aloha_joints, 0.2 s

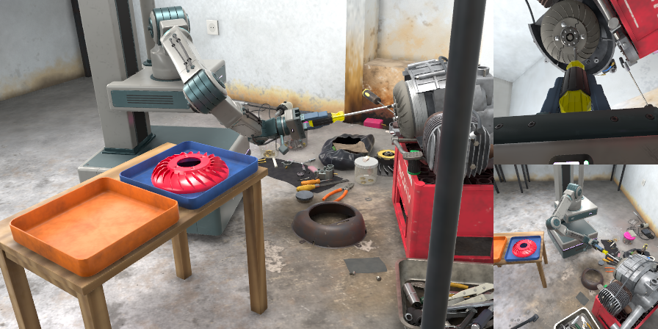R joints 58 105 38 118 -63 -82 70, 557 4 373, 97 13 19, 8 56 -82, 31. Torso joints 123. Base. Camera 746 -1588 952, -25 87 -42, 97 25 -6
[1.017, 1.828, 0.663, 2.056, -1.096, -1.438, 1.219, 0.28, 0.123, 0.000, 0.000, 0.000]

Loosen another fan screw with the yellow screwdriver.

[0.935, 1.772, 0.622, 2.060, -1.031, -1.528, 0.770, 0.19, 0.123, 0.000, 0.000, 0.000]
